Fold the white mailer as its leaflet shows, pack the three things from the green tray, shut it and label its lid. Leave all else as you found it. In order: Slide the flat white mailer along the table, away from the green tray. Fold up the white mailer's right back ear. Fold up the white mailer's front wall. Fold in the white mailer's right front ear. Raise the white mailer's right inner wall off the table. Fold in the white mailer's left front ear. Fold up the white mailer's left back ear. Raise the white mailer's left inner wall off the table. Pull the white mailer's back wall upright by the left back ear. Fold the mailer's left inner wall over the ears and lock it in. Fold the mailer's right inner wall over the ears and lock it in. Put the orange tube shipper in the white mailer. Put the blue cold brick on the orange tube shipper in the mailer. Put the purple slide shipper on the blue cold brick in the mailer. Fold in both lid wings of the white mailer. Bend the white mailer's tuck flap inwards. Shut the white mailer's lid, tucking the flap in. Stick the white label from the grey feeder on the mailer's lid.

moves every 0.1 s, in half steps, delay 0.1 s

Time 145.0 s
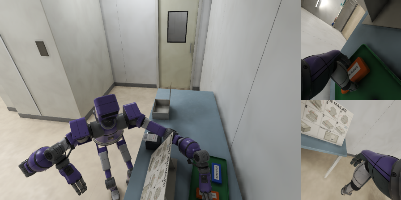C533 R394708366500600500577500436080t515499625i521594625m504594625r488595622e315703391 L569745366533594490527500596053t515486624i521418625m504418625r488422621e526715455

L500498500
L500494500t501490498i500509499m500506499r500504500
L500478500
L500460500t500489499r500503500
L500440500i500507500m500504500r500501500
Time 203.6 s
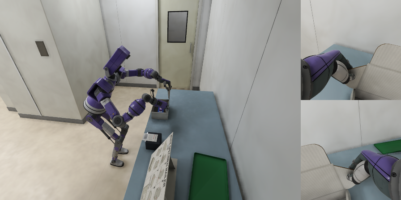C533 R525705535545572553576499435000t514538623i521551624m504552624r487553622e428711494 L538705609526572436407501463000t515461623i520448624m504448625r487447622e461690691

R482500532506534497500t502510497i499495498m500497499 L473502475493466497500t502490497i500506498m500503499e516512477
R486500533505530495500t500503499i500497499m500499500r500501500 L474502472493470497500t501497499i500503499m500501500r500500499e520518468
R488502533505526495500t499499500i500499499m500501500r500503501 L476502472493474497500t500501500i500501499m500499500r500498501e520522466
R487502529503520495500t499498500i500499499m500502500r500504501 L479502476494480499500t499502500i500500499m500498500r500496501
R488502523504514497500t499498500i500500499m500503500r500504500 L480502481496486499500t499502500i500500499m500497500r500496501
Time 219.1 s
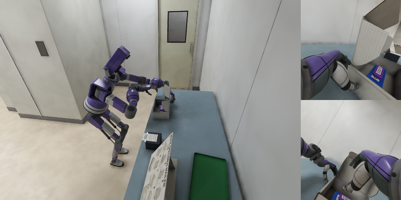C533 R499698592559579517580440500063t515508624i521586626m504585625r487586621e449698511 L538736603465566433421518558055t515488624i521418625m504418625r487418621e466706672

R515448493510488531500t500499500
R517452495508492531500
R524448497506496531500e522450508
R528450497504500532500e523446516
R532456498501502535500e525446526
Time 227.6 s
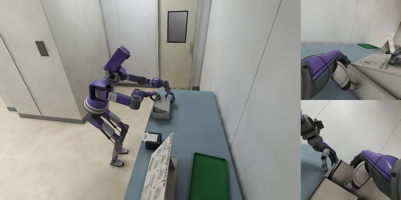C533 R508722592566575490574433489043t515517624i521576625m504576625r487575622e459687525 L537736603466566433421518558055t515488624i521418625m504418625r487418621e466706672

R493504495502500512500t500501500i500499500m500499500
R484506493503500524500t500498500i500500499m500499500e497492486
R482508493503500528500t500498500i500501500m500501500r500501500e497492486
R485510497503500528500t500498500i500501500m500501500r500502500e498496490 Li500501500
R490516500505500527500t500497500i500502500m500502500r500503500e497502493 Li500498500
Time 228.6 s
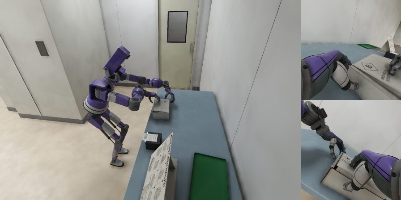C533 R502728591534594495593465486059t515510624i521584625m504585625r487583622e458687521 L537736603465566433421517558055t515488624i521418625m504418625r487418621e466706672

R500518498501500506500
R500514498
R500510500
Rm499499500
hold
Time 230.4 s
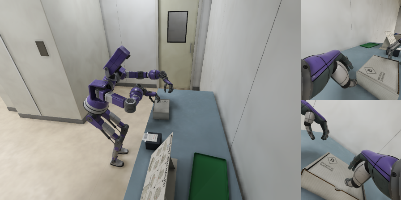C533 R504715570536593495592463487030t515525624i521569625m504571625r487570622e447678498 L535713621481583448428524565032t515477624i521430625m504430626r487430621e462693689

R515484387499498486500t500499500m500499500e416492412 L489470498521518484500t500494499i500503499m500502499
R508486393499498486500i500501501e411494421 L489476496519518484500t500499500i500501500m500501500
R502490396498500488500e411494432 L491476494520516486500t500498500i500502500
R497494401498500488500e411496442 L491480494522516486500t500494498i500505499m500503499
R488496405498500488500e407498449 L490482492522518486500t500500501i501500500m500501500
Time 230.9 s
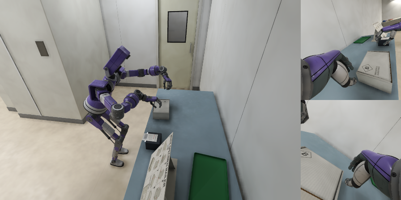C533 R507711542547588494588453489030t515524624i521570626m504569625r487570622e424676479 L533706621487594467442520579026t515474624i521433625m504432625r487432621e465687688

R477496405497500486500e399498454 L489484488521518484500t500501500i500498500
R468494406499502486500e395496461 L493484483521518484500t500503501i500497501
R462498408499502486500e392496470 L492490481521518484500
R456498411497502486500e390492477 L494492479521518484500
R452500412497504486500e389490485 L494496479520516486500
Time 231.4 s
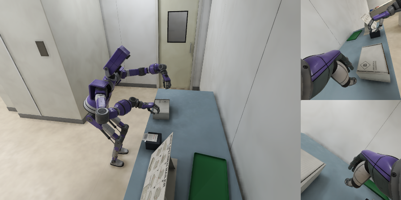C533 R501710519556582493582443489030t515524624i521570626m504569625r487570622e402676470 L531703618496599486457511590026t515473624i521432626m504433625r487432621e467683685

R448498412499504486500 L495498485513510491500
R445498417499504486500
R442498424497504486500
R443500428497504486500
R444502433498502488500e416482516
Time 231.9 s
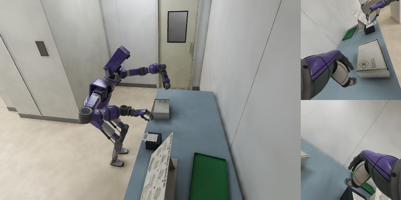C533 R486709496567574489573432488030t515524624i521570626m504569625r487570622e370670470 L531702616502600495464505593026t515474624i521433626m504433625r487432621e469682683

R441506436498502488500e419490522
R429510438497502486500
R420516444497504486500
R419526451498502488500
R429530459500502490500
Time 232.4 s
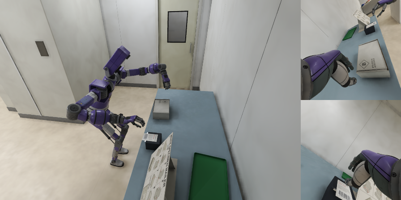C533 R468712479574565485564424488030t515524624i521570626m504569625r487570622e348668478 L531702616502600495464505593026t515474624i521433626m504433625r487432621e469682683

R450536471498500492500
R473540485
R493550493500500498500
R506554497
R508538498
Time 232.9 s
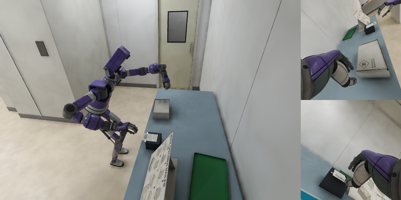C533 R459723474578561485560421488030t515524624i521570626m504569625r487570622e348671478 L531703616502600495464505593026t515474624i521433626m504433625r487432621e469682683

hold
hold
hold
hold
R533512493t500502500i500498500m500498500r500498500
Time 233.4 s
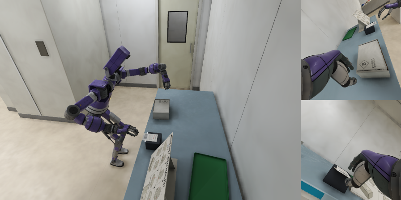C533 R460726474578561485560421488030t515524624i521570626m504569625r487570622e350671477 L531702616502600495464505593026t515474624i521433626m504433625r487432621e469682683

R561524488t500503500i500497499m500499500
R569524487t500501500i500498500m500498500
R559516489t500503500i500497500
R545508491t501508498i500495499m500497499
R535504493t500500501i500501500m499500500
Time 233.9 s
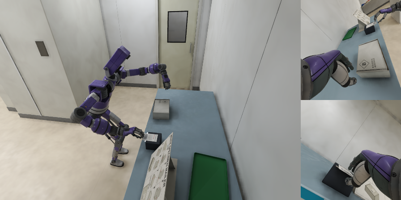C533 R472730471577561485560421488025t515526624i521567626m504567625r487568622e364674471 L531703616502600495464505593026t515474624i521433626m504433625r487432621e469682683

R522504496m500501500
Rt499496501
R500500500i500501500
Rt500504500i500497500m500498501r500497500
Rt500506500i500495500m500496500r500495500
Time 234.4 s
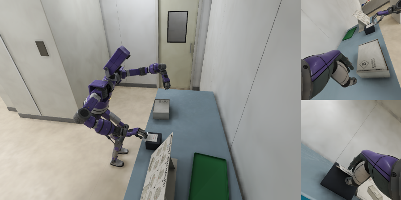C533 R477731470577561485560421488025t515527625i521567625m504567625r487568622e369674470 L531702616502600495464505593026t515474624i521433626m504433625r487432621e469682683

Ri500495500m500495500r500495500
Rt500506500i500494500m500494500r500495500
Rt500505500i500495500m500495500r500495500
Rt500505500i500494500m500495500r500495500
Rt500505500i500494500m500495500r500495500
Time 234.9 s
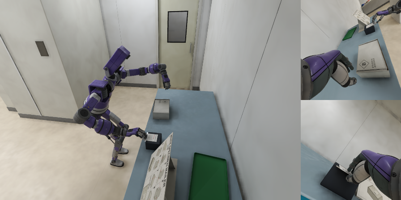C533 R477731470577561485560421488008t515536625i521559626m504560625r487560622e369674470 L531703616502600495464505593026t515474624i521433626m504433625r487432621e469682683

Rt500505500i500494500m500495500r500495500
Rt500506499i500499499m500499499r500495500
Rt500505498i500495498m500498499r500494500
Rt501509496i499492497m500496498r500496499
Rt501513495i499489496m500494498
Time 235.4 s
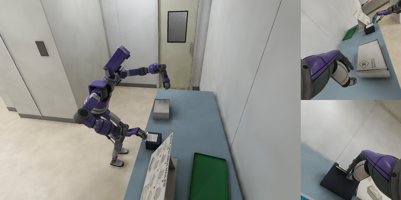C533 R477730470578561484560421488002t515539625i521556626m504557626r487554622e369674470 L531702616502600495464505593026t515474624i521433626m504433625r487432621e469682683

Rr501496498
R492502502
R482500503
R469496506
R457490508
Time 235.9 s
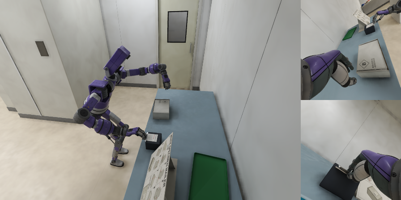C533 R477730471578561484560421488000t515542624i521555625m504556625r487553622e368674470 L531703616502600495464505593026t515474624i521433626m504433625r487432621e469682683

R451482510
R457478508e450482516 Le500500500
R461470508e451482520
R465464507e447484523
R469450506i499491497m501495497r500501500
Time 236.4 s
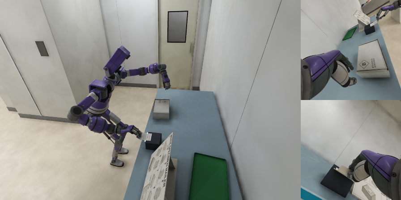C533 R466725473577561484560421488000t515544623i521554625m504555625r488549620e355671474 L531703616502600495464505593026t515474624i521433626m504433625r487432621e469682683

R474440505500498498500
R482438503499498496500
R491438506499500494500
R513452514499500494500
R539470525
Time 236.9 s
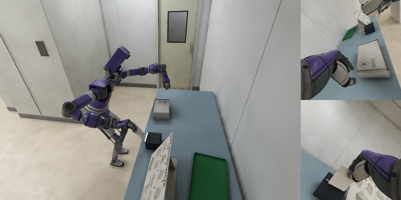C533 R460710474579560484558420489000t515543623i521553625m504554625r488550620e343667481 L531703616502600495464505593026t515474624i521433626m504433625r487432621e469682683

R568482538500498498500
R587486550500498498500
R595490561
R590492566500500498500
R580494568
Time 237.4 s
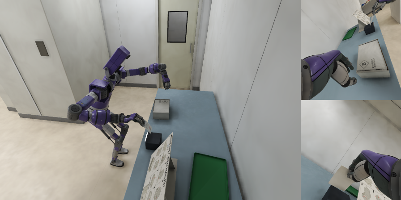C533 R477705485580558485557418489000t515543623i521553625m504554625r488550620e359669473 L531703616502600495464505593026t515474624i521433626m504433625r487432621e469682683

R568498568500498498500
R557500570
R551500574500496498500
R549500576
R548500578500496498500e595518508
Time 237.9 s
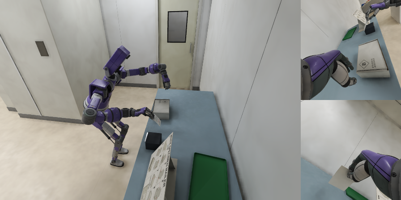C533 R495704503581557487556418491000t515543623i521553625m504554625r488550620e385675468 L531702616502600495464505593026t515474624i521433626m504433625r487432621e469682683

R545500585e598514511
R541500586500496500500e596516520
R535500587500496500500e593516527
R529500588e592516533
R525500587e587520538
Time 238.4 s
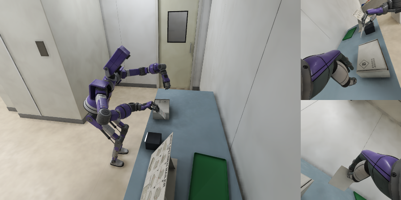C533 R507704527582556489555417493000t515543623i521553625m504554625r488550620e415680474 L531703616502600495464505593026t515474624i521433626m504433625r487432621e469682683

R521500588e584522545
R519500588e583518551
R517500588e581516558
R518500590e578518564
R516500593e573520569
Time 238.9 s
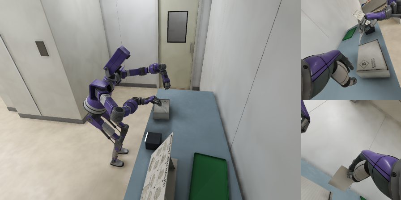C533 R512704548582556489556417493000t515543623i521553625m504554625r488550620e432684485 L531702616502600495464505593026t515474624i521433626m504433625r487432621e469682683

R514502593e567520573
R513500587e559516572
R507500556t502508497
R502500520
hold
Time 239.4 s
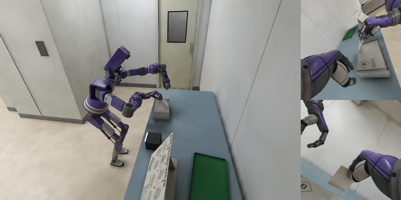C533 R515704570582556489556417493000t515543623i521553625m505554625r488550620e448688502 L531703616502600495464505593026t515474624i521433626m504433625r487432621e469682683

hold
hold
L500500500
L499500496
L499502486500504500500
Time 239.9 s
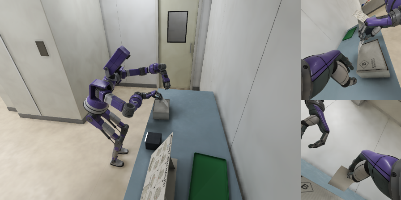C533 R515704569582556489555417493000t515542623i521553625m505554625r488550620e448688502 L531702616502600495464505593026t515474624i521433626m504433625r487432621e469682683

R502506500500498500500 L499508465500508500500
R502514500502498500500 L498512445500514500500
R502528500504498501500 L498516425502520500500
R500538502504496501500 L497520409502522500500
R494542501e494518501 L497524399502524500500
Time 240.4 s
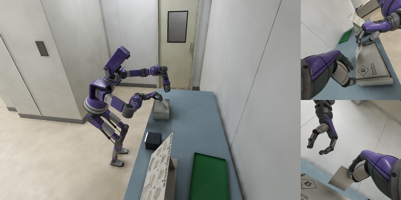C533 R516708570582556492556418492000t515542623i521553625m505554625r488550620e447690502 L530705603501600496475505597026t515474624i521433626m504433625r487432621e473683675

R486540501500500502500e494518501 L495528391502528500500
R480536502501500504500e494516503 L496528397500526500500
R478536504501500506500e494518503 L495530401500524500500
R480534504501500506500e494516503 L495530413500522500500
R484528503e496514501 L497530431502518500500
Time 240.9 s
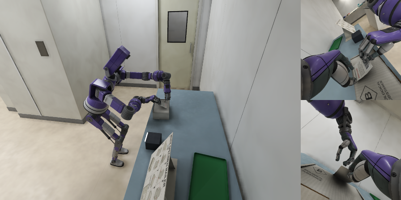C533 R511719570580559493559420491000t515542623i521553625m505554625r488550620e445696503 L529713574500600497500503600026t515474624i521433626m504433625r487432621e481684649

R490520502501500504500 L498528458
R494516501 L498526480500504498500
L499526494
R498502500500500502500 L496528499
L492528502
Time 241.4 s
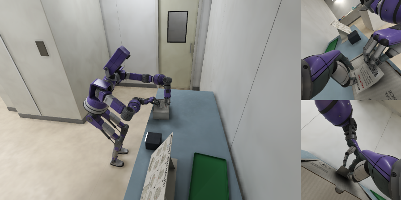C533 R509723571579561493560421491000t515542623i521553625m505554625r488550620e445698503 L528720568500600497505503600026t515474624i521433626m504433625r487432621e481686643

L488528502
L486530503
L488528502
L492516502
L496506501
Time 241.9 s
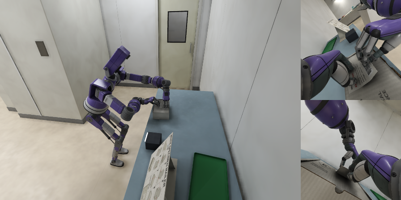C533 R509723571579562493561421491000t515542623i521553625m505554625r488550620e444698503 L525727568500600497505503600026t515474624i521433626m504433625r487432621e479691646

Le501496504
hold
hold
L500504500
L500508500
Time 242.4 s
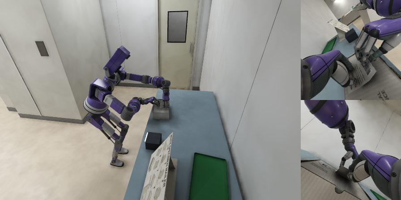C533 R509723571579561493561421491000t515542623i521553625m505554625r488550620e444697503 L525727569500600497505503600026t515474624i521433626m504433625r487432621e479691646

L500512500
L500514500t501500500
L500516500
hold
hold
R504498499500500502500t500504498i500496498m500498499 L500516500
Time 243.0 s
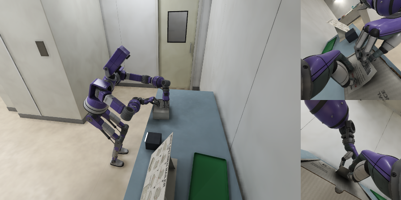C533 R509723571579561493561421491000t515542623i521553625m505554625r488550620e444697503 L525727568501600497505503600026t515474624i521433626m504433625r487432621e479691646

R506496499501500504500t501500500i500499500m500499500 L500518500t501500501
R506494499499500506500t500499500i500501500m500501500r500501500
R508496498500500510500
R510496498502500512500t500499500i500502500m500502500r500502500
R510496498503500514500t500498500i500502500m500503500r500503500
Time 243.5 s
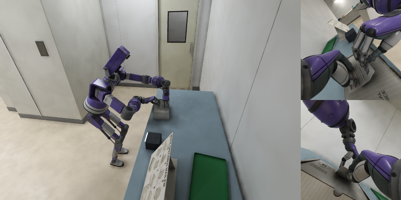C533 R510722570575566493565425491000t515541624i521554625m504555625r488551620e445696502 L525727568501600497505503600026t515474624i521433626m504433625r487432621e479691646

R510494498501500516500t500491500i500509500m500508500r500510500
R510496498501500518500t500485500i500511500m500510500r500513501
R508496498503500518500t500485500r500511501e506478497
R502498500503500518500t500488500
R490498502501500516500t500493500
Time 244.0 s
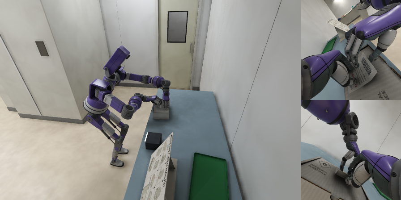C533 R512721570565576495575435489025t515525624i521565625m504566625r488565621e446692501 L525727568501600497505502600026t515474625i521433626m504433625r487432621e479691646

R474500503501500514500
R458496504502500512500t500500501r500501500
R456500504502500510500t500505501
R472502503t500506501 L500518500
hold
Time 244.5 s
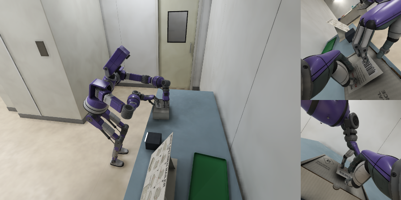C533 R503721571556583496582444489027t515524624i521566625m504566625r488567621e445691501 L525727568501600497505503600026t515474625i521433626m504433625r487432621e479691646

Rt500502500
hold
hold
R502500500
hold
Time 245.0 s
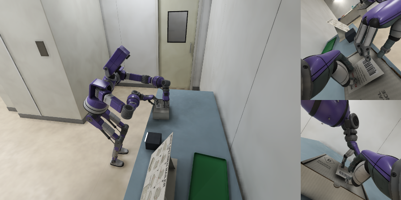C533 R502721571556583496582444489024t515527625i521566625m504566625r488567621e445692501 L525727568501600497505503600026t515474625i521433626m504433625r487432621e479691646

hold
hold
R465510509499500496500e501510506 L502508500
R432522515498500492500e501526514 L504500497t499500500
R432538515499500486500e497540517 L509498496t499500500
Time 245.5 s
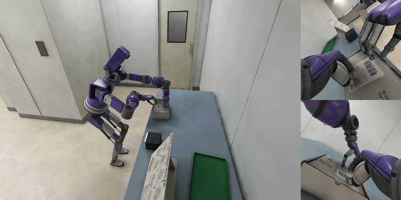C533 R496722573558581495580442489024t515527625i521566625m504566625r488567621e445694502 L525727568500600498505502600026t516474625i521433626m504433625r487432621e480690645

R451550510499500484500e491546516 L516500497498502500500
R473554505497500484500e489542514 L518502497
R490554500497500484500e490534512 L514506497
R506546499497500486500e493524507 L508512500
R514536497500500490500e495516505 L504516501
